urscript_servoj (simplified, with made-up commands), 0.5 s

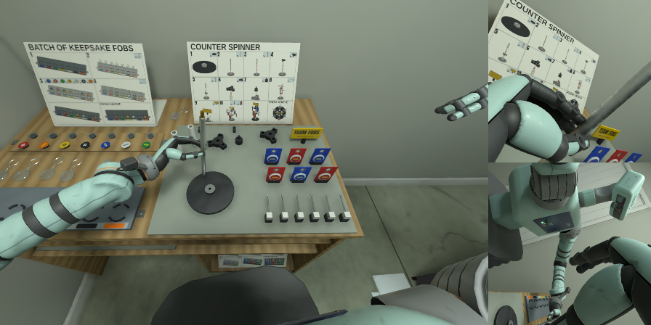R joints 91 111 -89 88 -58 137 2, 312 -410 351, 14 59 -80, -56 71 43, 81, tips 13 -10 103, 18 89 104, 3 90 105. L joints 38 55 -50 116 65 -7 81, 444 30 186, -13 -98 -15, -99 14 -4, 6, tips 12 -29 104, 20 -48 105, 5 -49 105. Torso joints 291. Base. Head -10 48. Camera 109 -15 552, 60 -12 -79, -18 -98 1
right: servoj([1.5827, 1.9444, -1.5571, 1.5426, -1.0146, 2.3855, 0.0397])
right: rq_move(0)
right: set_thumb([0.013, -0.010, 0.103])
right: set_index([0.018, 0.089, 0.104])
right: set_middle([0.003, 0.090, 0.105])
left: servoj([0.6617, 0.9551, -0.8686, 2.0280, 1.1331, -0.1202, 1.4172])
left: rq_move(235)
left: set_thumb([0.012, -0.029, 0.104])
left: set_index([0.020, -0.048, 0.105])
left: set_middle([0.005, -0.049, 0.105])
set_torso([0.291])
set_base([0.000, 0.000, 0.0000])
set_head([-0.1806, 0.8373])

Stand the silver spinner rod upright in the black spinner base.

right: servoj([1.5831, 1.9441, -1.5568, 1.5431, -1.0146, 2.3843, 0.0411])
left: servoj([0.6952, 1.0275, -1.0569, 2.0407, 1.1271, 0.1787, 1.3866])
left: rq_move(255)
left: set_thumb([0.016, -0.050, 0.096])
left: set_index([0.018, -0.038, 0.102])
left: set_middle([0.004, -0.040, 0.101])
set_base([0.000, 0.000, -0.0001])
